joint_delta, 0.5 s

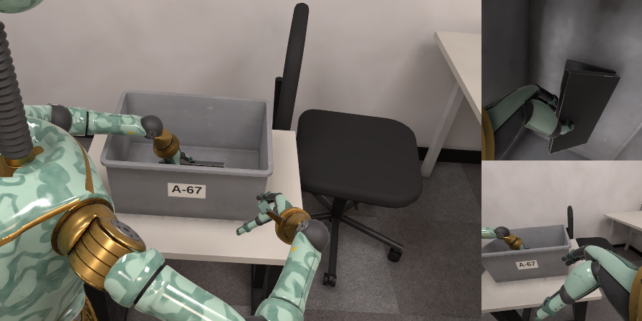R joints 41 62 138 96 113 54 -172, 407 -152 236, -28 69 -67, 94 35 -3, 81, tips 13 -10 103, 18 89 104, 3 89 106. L joints 48 30 118 67 53 51 53, 527 173 65, 86 6 -51, 43 43 79, 10, tips 12 -27 105, 18 -49 105, 4 -49 105. Torso joints 684. Camera -133 -598 991, 55 50 -66, 72 -69 7

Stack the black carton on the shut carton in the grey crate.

R500500500499500500500500t500500500i500500500m500500500 L500499499498500499498510t500504500i500495500m500495500
